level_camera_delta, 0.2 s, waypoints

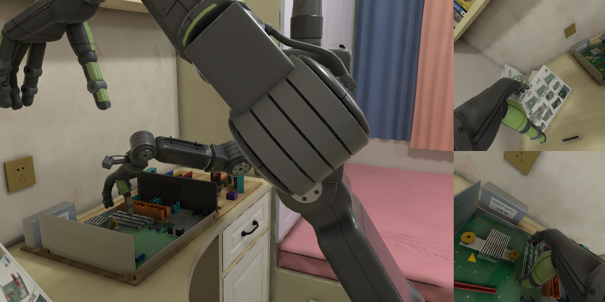R -316 440 1072, 0 100 0, -79 0 62, 79, tips 16 1 124, 23 94 126, 6 95 125, -10 40 66, -21 39 59. L -209 58 499, 0 100 2, 96 0 -27, 96, tips 15 12 123, 21 -106 124, 4 -106 125, -13 -107 122, -28 -104 102. Base. Camera 531, 0 25 97, 100 1 0

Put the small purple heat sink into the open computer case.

R545483537500497500480t499513500i500489500m500488500r500500500l500500500 L501499501500500500500 B500500500
